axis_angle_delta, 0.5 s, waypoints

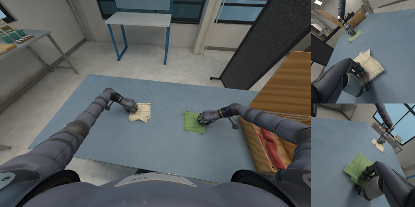R 445 -348 16, 1 8 -100, 8 99 8, 26, tips 15 26 124, 21 66 125, 4 68 125, -13 64 121, -27 67 109. L 548 188 16, -1 -9 -100, 12 99 -9, 25, tips 15 -27 124, 21 -67 125, 4 -66 125, -12 -65 122, -28 -67 109. Base. Head 0 54. Camera 121 0 716, 58 0 -81, 0 -100 0

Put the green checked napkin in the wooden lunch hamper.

right position: 0.0 0.7 0.0; rotation: -0.99 0.10 -0.03 10.1; gripper: 0.1; thumb: 0.2 1.8 -0.5; index: 0.0 -0.9 -0.3; middle: 0.0 -0.6 -0.2; ring: 0.0 -0.4 0.0; little: 0.0 -0.4 0.0
left position: -0.1 -0.7 0.0; rotation: 0.99 -0.11 -0.01 10.3; gripper: 0.0; thumb: 0.1 -1.7 -0.5; index: 0.0 0.9 -0.2; middle: 0.0 0.5 -0.2; ring: 0.0 0.5 0.0; little: 0.0 0.4 0.0
base: 0.0 0.0 0.0
head: -0.1 0.0
